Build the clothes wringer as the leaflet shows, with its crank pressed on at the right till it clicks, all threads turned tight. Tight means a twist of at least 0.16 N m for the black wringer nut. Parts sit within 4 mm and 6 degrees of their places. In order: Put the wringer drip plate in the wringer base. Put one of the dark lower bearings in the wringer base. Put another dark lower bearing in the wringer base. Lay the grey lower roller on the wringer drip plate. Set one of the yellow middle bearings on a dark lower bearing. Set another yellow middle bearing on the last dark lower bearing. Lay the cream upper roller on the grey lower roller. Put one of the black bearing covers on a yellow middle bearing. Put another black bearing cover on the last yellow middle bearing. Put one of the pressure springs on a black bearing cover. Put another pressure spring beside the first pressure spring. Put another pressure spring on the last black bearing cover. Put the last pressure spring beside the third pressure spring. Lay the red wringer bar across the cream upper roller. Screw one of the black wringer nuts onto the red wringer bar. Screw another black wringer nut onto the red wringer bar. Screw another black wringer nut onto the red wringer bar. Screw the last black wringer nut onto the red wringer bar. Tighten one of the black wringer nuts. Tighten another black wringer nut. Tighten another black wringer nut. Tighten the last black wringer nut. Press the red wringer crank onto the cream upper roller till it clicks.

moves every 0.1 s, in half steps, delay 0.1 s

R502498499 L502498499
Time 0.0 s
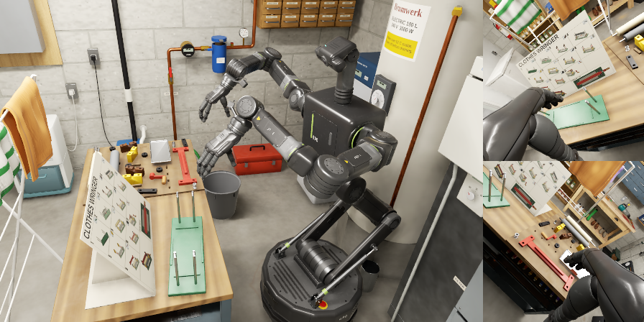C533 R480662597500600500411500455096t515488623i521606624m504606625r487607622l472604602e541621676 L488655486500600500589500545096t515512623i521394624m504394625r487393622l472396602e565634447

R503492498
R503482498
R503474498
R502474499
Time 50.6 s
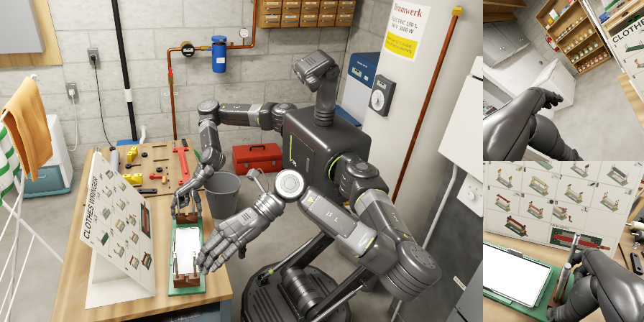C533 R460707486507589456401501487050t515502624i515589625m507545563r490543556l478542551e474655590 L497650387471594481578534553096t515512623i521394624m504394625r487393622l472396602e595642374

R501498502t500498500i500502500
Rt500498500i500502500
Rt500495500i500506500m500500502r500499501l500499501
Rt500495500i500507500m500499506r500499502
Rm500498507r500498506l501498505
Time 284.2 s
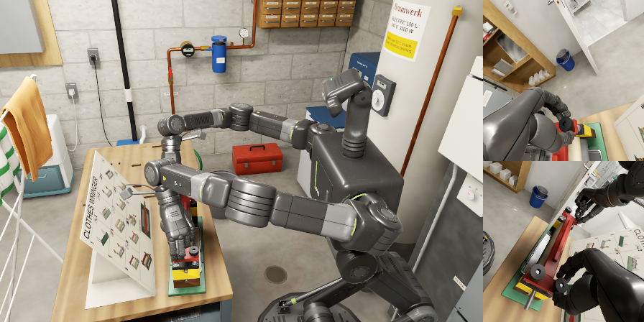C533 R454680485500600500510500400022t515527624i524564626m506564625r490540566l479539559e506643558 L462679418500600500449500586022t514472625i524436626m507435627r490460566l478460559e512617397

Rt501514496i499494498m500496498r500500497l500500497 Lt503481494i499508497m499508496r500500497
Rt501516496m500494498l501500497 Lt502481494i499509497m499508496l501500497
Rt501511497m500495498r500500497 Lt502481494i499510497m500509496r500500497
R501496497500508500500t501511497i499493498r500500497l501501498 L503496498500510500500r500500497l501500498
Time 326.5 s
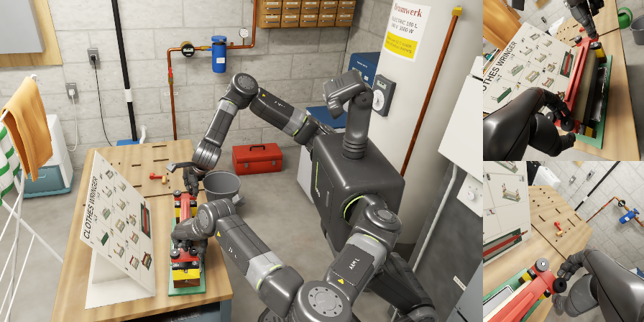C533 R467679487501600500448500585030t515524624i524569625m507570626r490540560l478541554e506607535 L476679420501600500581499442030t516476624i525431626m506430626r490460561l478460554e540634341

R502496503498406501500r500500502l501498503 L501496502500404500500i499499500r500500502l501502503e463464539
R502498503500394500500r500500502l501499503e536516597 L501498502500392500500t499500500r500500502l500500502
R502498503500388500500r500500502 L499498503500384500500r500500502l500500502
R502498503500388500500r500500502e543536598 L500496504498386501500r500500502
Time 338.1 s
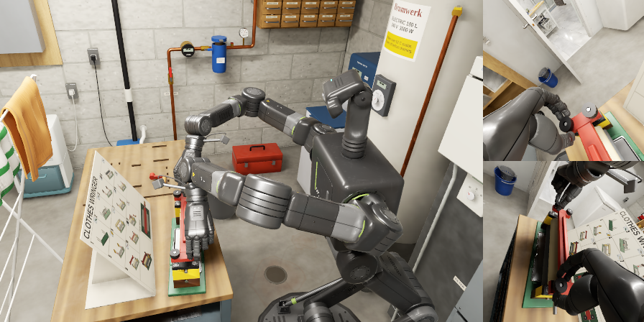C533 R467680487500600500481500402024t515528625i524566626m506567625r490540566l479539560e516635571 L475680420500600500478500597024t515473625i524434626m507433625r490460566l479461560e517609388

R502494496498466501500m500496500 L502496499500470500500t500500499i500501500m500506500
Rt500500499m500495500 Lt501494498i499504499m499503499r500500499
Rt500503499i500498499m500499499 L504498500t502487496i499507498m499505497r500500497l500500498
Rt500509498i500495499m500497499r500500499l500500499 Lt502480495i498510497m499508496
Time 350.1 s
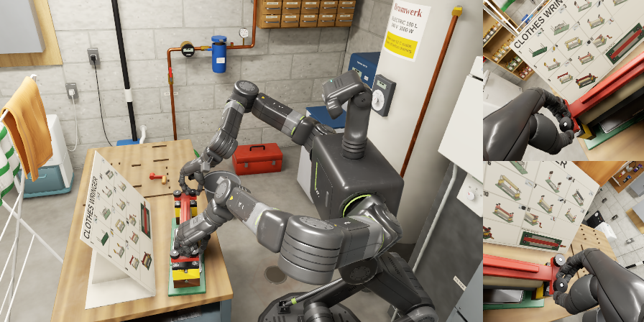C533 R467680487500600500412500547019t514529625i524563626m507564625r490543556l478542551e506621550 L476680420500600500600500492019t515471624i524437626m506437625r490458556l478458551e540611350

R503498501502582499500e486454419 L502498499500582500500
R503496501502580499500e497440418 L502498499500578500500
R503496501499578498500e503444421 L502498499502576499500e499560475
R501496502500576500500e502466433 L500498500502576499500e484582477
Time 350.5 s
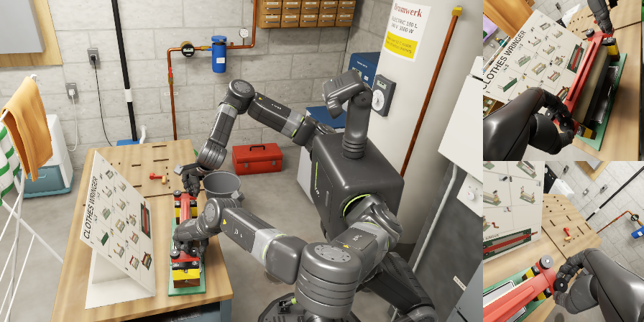C533 R467680487500600501447499585019t515530625i524563626m507563625r490543556l478542551e504613538 L476680420500600499582500443019t515471624i524437626m506437625r490458556l478458551e543615345

R501496502500580500500t502511497i499494498m499495498e498482438 L500498500501580497500t499490497i499506498m500504498r500499500e472600489
R503496501500588500500t500502500i500499500m500499500e498488438 L502498499501588497500t500498500i500501500m500501500r500499500e459604509
R503496501500594500500t500499500i500501500m500501500 L502498499501594497500t500501500i500499500m500499500r500501500e448592530
R503496501500568500500t500499500i500501500m501502500 L503498501502570499500t499502500i500499500m500499500r500501500
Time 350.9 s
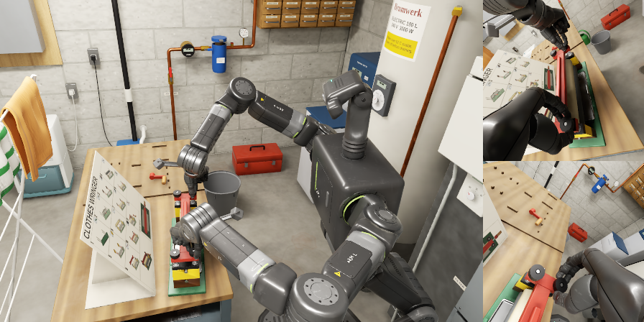C533 R467680487500600500502500600020t515529625i524564626m506564625r490543556l478542551e504608524 L475680420500600499539500408020t516471624i524436626m507436625r490458556l478458551e538634343

Rt500498500i500502500m500502500 L504498502501530497500t499503500i499500500m500498500
R504496502498474501500t500498500i500502500m500502500 L505496501499474498500t500503500i499499500m500497500
R504494502498428501500t501495499i499506499m500505499r500498502l500499502e514476522 L505494501499430498500t500503500i499497499m500496500
R503494501500406500500t501497499i499504499m500503499r500499504 L505494501500408500500t500501500i500497499
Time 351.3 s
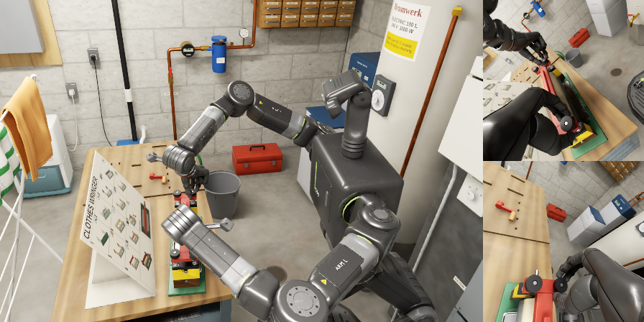C533 R466680487500600500525500597025t514527625i524566626m507567626r490543556l478542551e504609522 L475680420500600500517500401025t515474624i524434627m506434626r490459556l478458551e535640346

R503496501500404500500t501498500m500501500r500498507l501498505 L504496502500406500500
R501498502500408500500l500499504 L500498504500408500500
R499500503500410500500r500500504l500500503 L499498505500408500500i500501500
R499498503500410500500i500499500r500500502l500500502 L500496504501408502500i500499500r500500503l501502502e491464512
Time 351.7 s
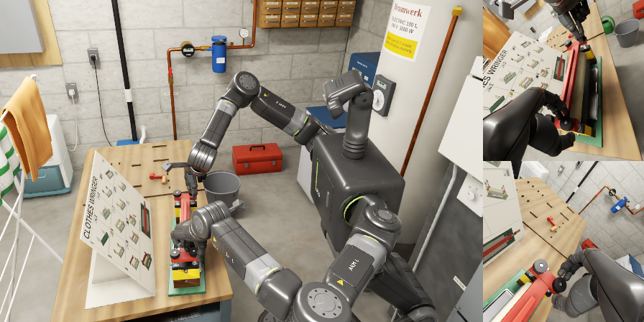C533 R467679486500600500460500592031t515524624i523570625m507569625r490541562l478540556e507604530 L476680419501600500573499431029t515475624i524431626m506431625r490459556l478458551e540634341

R502498503500412500500r500500502 L501496502501410502500t500501500r500501503l500501502
R504498502500404500500l501500502 L501496502500402500500i500499500r500501507l500501504
R503498501500390500500r500500502e535520603 L501498502500388500500l500501503e441468564
R502498503497386499500r500499501l500500501 L499498503500382500500l501503504
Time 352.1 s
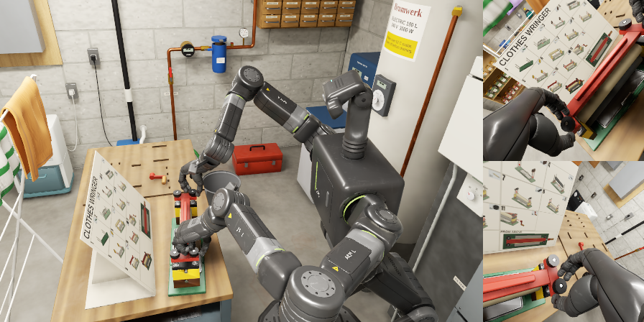C533 R467679487500600501412500548031t515524625i523569625m507569625r490541565l478540558e511604546 L476679420500600500600500490030t515476624i524430626m506431625r490460560l478459553e536628346

R502498503497386499500r500499501l500499501e543538601 L499498503500384500500r500500502l501502503e433474590
R502500503498396501500 L502498503499394498500r500500502l501501504e445472590
R501498502500406500500 L503498501499406498500r500500502l500500502e460454588
R500498500500416500500 L503498498499414498500e476440583
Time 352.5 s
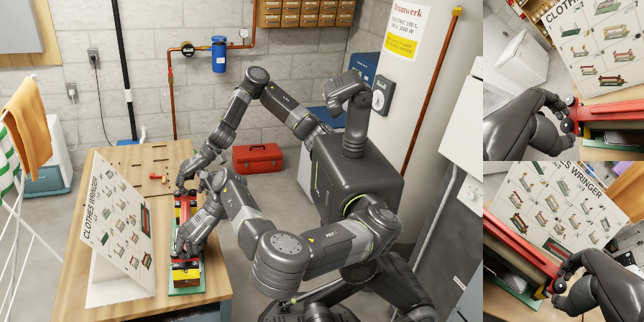C533 R467679487500600500404500471031t515524625i523569625m507569625r490540566l478539559e519611565 L475679420500600501576500564030t515476624i524430626m506431625r490460565l479462558e524622362

R501498497498422501500 L503498498499420498500l500499501e486436581
R502498499498422501500e496554524 L502498499500422500500e491444578
R502502499500424500500e484578517 L502502499500424500500e491460573
R500502500500422500500t500503500m500498500e475588506 L502500499500422500500t500499500i500502500m500502500e488482561
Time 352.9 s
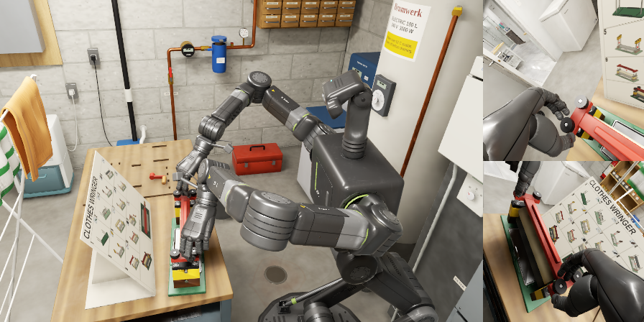C533 R467679487500600500441500419031t515524625i523569625m507569625r490540566l478539559e521624573 L476680420500600500521500598030t515476624i524430626m506431625r490460566l479461560e520608382

R502502499500414500500t500506500i500496500m500495500e464596487 L502500499500414500500t500496500i500506500m500505500
R502500499500402500500t500506500m500495500e457582468 L502500499500404500500m500505500
R503500498500414500500t500506500i500496500m500495500 L502500496500416500500t500496500i500506500m500505500e484518531
R502496496498452501500t500503500i500496500m500499500 L502498496500454500500t500497501m500500499
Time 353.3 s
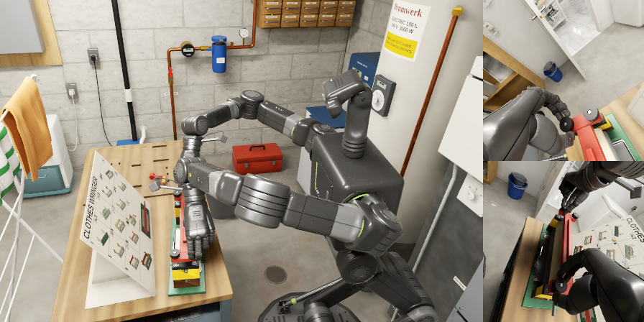C533 R466680487500600500491500400023t515528625i524566625m507566625r490540566l478539559e515637570 L475680420499600500467500594024t515473624i524435626m506434626r490460566l479461560e517610389

Ri500501500m500499500 Lt500498500i500502499m500502499
Rt500509497i500498499m500497498r500500499l501500499 Lt501492498i499504499m500506498r500500498l500500498
Rt500516495i499495498m499493497r500500497l501500497 Lt501488496i499505498m499507498r500500497l501500497
R503498498501504502500 L503500501502506499500i499506498
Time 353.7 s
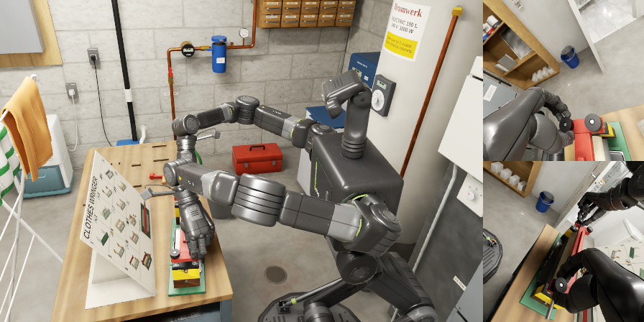C533 R467680487500600499512499401022t515528625i524566625m507565626r490540566l479539559e512639567 L475680420499600499448500586021t516472625i524436625m507435625r490460566l479461559e516610391

R503498498503536501500t500513496r500500497 L504498500502536499500t500487496i499507498m499507497r500500497l501499497
R503498498502574499500t501513496r500500497l501500498e530478533 L504498500500574500500t500486496m500508497r500500497
R503496498500594500500t501514496i499495499l501501498 L504498500500594500500t500485496i499508498l500500498e521472473
R503496498498592501500t502515496m500493498r500500497l500501498 L503498498500594500500r500500497l500500498
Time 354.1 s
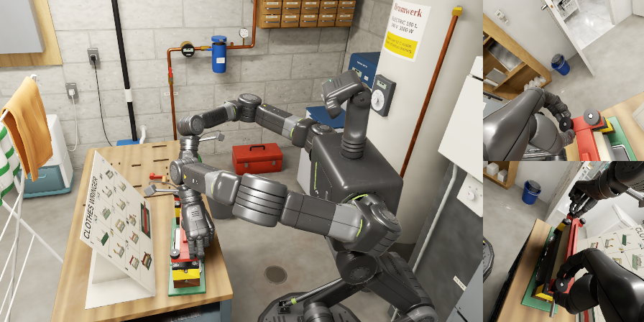C533 R467680487500600501487501401019t515530624i523564625m506564625r490540562l479539556e515637571 L475680420500600500471500596019t517471624i524437625m506436625r490460562l479460556e517609389

R502498496498588501500t502516495i499494498m500492497r500500497l500500498 L503498498500590500500t498486495l500500498
R501498497500588500500t502517495i499493498m500491497l500500498 L502498499501590502500e528482450
R501498497500588500500r500501497l500501498e496460486 L501498497501590502500r500499498l500499498
R501496497500590500500l500501498 L503498498500590500500
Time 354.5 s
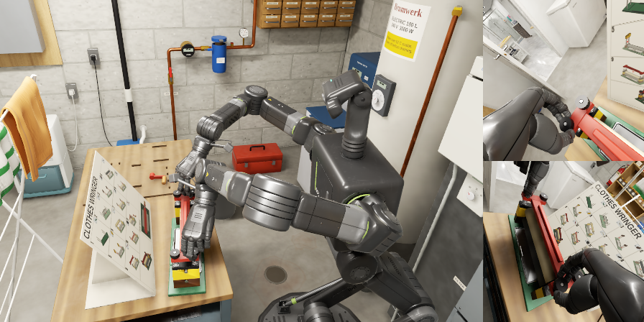C533 R467680487500600500431500428019t514530624i523564625m506564625r490540559l479540553e520631574 L476680420500600500534500594019t517471624i524437625m506437625r490460559l479460553e522604381

R501498497500594500500 L503498498500594500500
R501498497502604499500e458466434 L502498499500604500500r500499499l500499499e546512411
R501496497502612499500t503517495r499501499l500501499 L502498499502612499500
R499496498501616502500e448468403 L503498498502616499500e558534404
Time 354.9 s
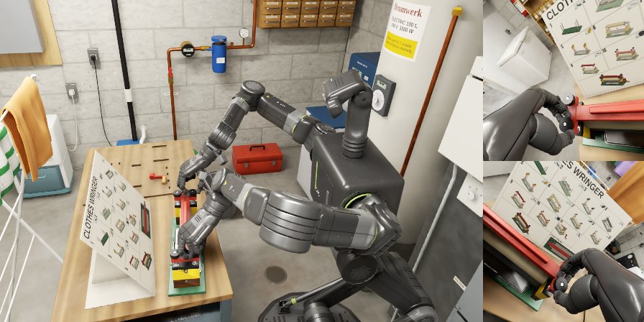C533 R467680487500600500400500496019t514530624i524564625m506564625r490541557l479541552e512622562 L476680420500600500590500543019t516471624i524438625m506437625r490459557l478458552e533606361

R500496500501614502500 L503498498501612502500r499499499l500500499
R500496500502600499500r500502499e463482412 L503498498501600502500
R502498499501588497500e476472419 L502498499501588502500
R503498501500580500500e491452419 L502498499501580502500
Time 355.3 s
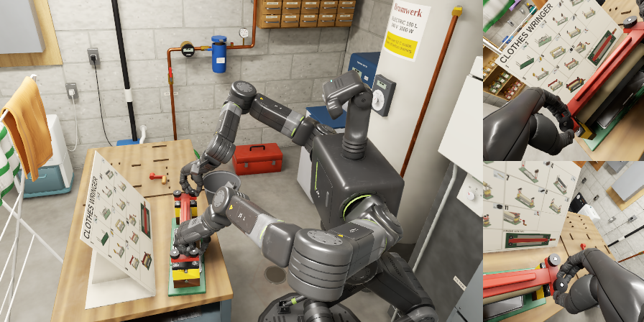C533 R467680487500600500424500565019t515530624i523564625m506563625r490542556l478542551e505617544 L476680420501600500595499470019t516471623i524437625m506437625r490458556l478458551e541613348

R503496501500578500500e498448419 L502498499501578502500
R501496502501578497500e501458425 L500498500502576499500e493564476
R501496502499578498500t502516495i499494499m500493497e498476436 L500496500502576499500t498487497i498507498m500506498r500499500e481590481
R503498501500584500500t501507498i500497499m500497498e498486438 L500498500500584500500t499494499i499503499m500503499e468606494
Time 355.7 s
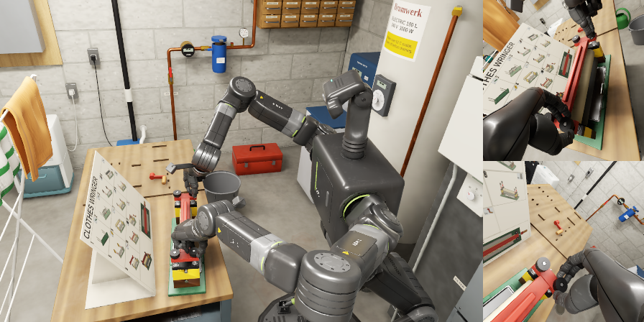C533 R467680487500600500463500593019t515530624i524564625m506563625r490543556l478542551e504610532 L476680420500600500571500430019t516471623i524437625m506437625r489458556l478458551e542620344

R501496502500592500500t500499500i500500499m500501500e494500445 L500498500500594500500t500500499i500499500m500499500r500501500e456606515
R501496502500586500500i500501500 L502498499502590499500t500501500r500501500e452584529
R503498501500552500500t500498500i499502500m500501500 L503498501502554499500t500502500i500499500m500498500
R504498502500506500500t500498500i500502500m500501500 L504496502500508500500t500502500i500499500m500498500
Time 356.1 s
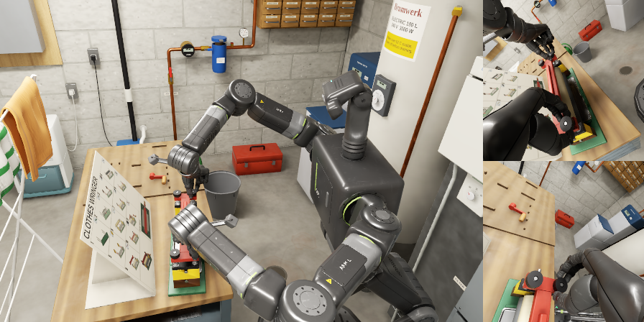C533 R466680487500600500524500597022t515528625i524565624m506566626r490543556l478542551e503609522 L475680420500600500517500401022t516472623i524435626m506436625r490458556l478458551e534640346

R505496501500454500500t500496500i500504500m500503500 L505496501498456501500t500503500i500498500m500497500
R503492501500418500500m500503500 L504494500500418500500
R503494501500406500500i500501501m500503500r500498502l500499502e518472538 L503492501500406500500t500501500
R501498502500406500500r500499504l500499503 L502496503500406500500t500499500i500498500m500498500r500500502l500501501
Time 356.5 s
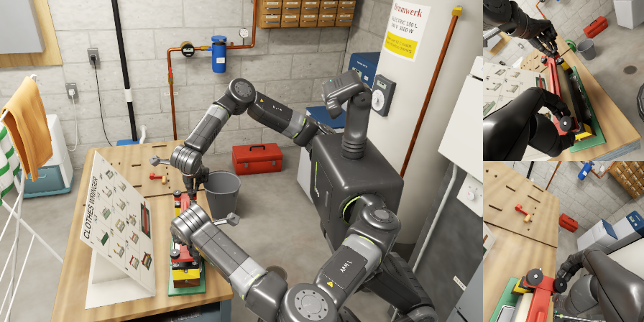C533 R467680487500600500502500600029t514525625i524569625m506568626r490543556l478542551e504607524 L476680420500600500538499408027t516475624i525433626m506433625r490458556l478458551e538639343

R502500503500408500500r500498507l501497504 L500498504500408500500
R502498503499410498500r500499506l501498505 L500498504501408502500e496464509
R501496502498410501500i500501500r500499503l500500503 L499496503500408500500t499501500r500501504l501500503
R501498502498408501500r500500502l500500503 L501496502500406500500r500501505l501501503e469466533
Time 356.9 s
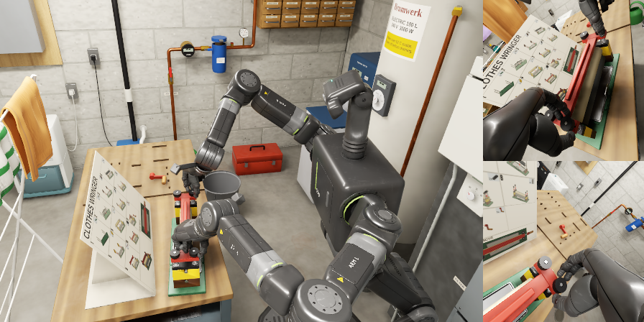C533 R467679487500600501441500580030t514524625i524569626m506570626r490541562l479539555e508604535 L476680420500600500586500450028t516474624i525431626m506431625r490458558l478459552e540632342

R501498502500398500500r500500502 L502496503500396500500t499501501i499500500r500501503l501502506
R502498503500390500500 L502498503500388500500r500500502l501501504e439468570
R502498503500388500500r500500502l501500502 L499498503500386500500r500500502l501500504
R502500503499390498500 L501498502498388501500r500501503l500500502
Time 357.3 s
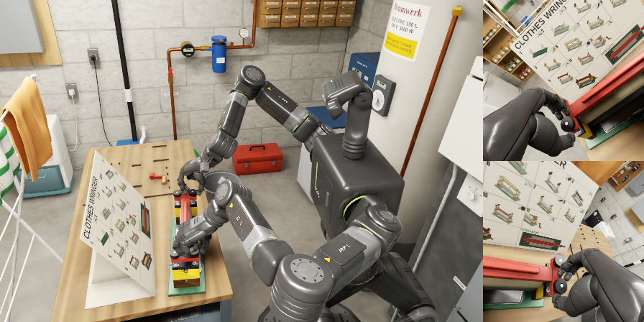C533 R467679486500600501402500520030t514524625i524570626m506570626r490541565l478539558e514607554 L476680420500600501598499520030t515475624i524431626m506431625r490459562l478461557e531626351

R501500502499398498500e535540572 L503500501499398498500r500500502e445466587
R500498500498410501500 L503500501499408498500t500501500r500500502l500500501e468442585
R502498499498420501500m501501500 L502496499499418498500e483428583
R502500499498422501500 L503498498500422500500e489436582
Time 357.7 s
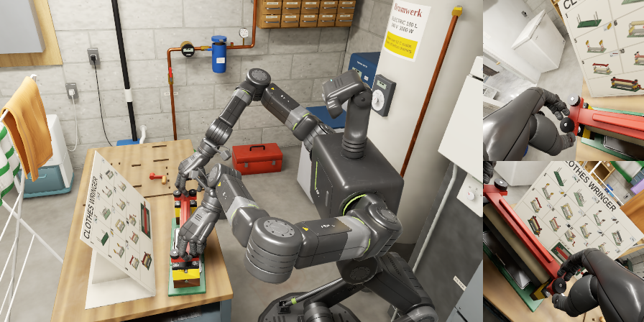C533 R467679487500600501413500450030t514524625i524570626m506569626r490541566l479539560e521614569 L475680420500600500560500580029t515475625i524431626m506431625r490460565l478461559e521618368

R502498499498422501500e492562521 L502498499500422500500e491454573
R502502499500424500500e480584512 L502502499500424500500e490472567
R500502500500420500500t501505500i500495500m500496500e470594497 L502502499500422500500t500495500i500506500m500503501
R500500500500410500500t501506500i500494500m500495500e462594481 L502500499500410500500t500494500i500507500m500505501
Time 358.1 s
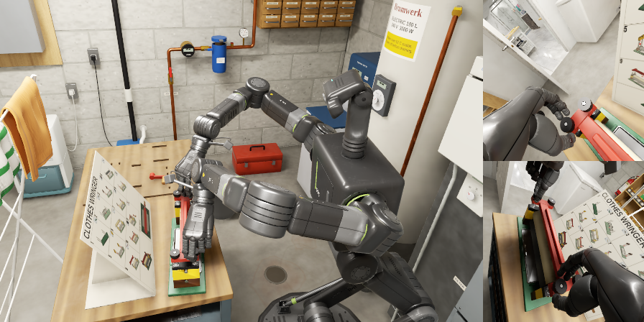C533 R467680487500600500451500413031t514524625i524570626m507570625r490541566l479539560e520626573 L476680420500600500509500600030t515476625i524431626m506431625r490460566l478461560e519608383

R503500498500404500500i500494500m500495500 L503500498502404499500i500507500m500505500e480522536
R503498498500428500500t500505500i500494500m500494500e466536464 L503500498500432500500t500495500i500502499m500506499
Rt500502499i500497499m500499499 L503498498500470500500t500497499i500504499m500502499
R503496498501492502500t499510497i499496498m500497498r500500499l500500499 Lt502491497i499506498m500505498r500500499l500500499e500498507
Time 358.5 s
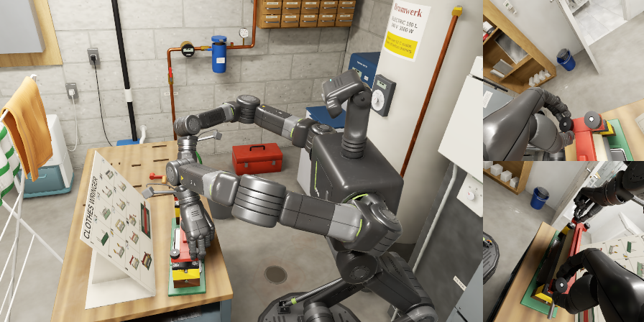C533 R466680487501600500509500400022t516528625i524564626m507565626r490541566l479539560e512639567 L475680420500600500451500587022t515472625i524436626m506435626r490460566l478461560e516611391

Rt500516495i499493497m499494497r500500497l500500497 Lt502486496i499508498m500506497r500500497l501500497
Rt501518494i498491497m499492497
Rr500500497l501500497 Li498508498m500506498r500500497
Rr500500497l501501497 Lt501485496i498509498m500507498r500500497l501500498
